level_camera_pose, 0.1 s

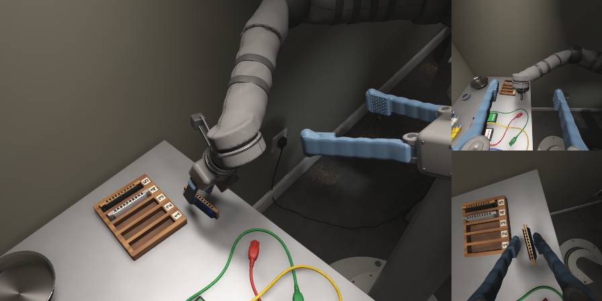R -64 752 542, -31 92 25, 74 7 66, 30. L 149 390 388, -65 44 62, 73 13 67, 124. Camera 805, -1 75 66, 100 1 0
R484688386469592525574507566030 L537597347435544562573513567124

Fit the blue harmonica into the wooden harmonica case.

R483689386466589532568500574030
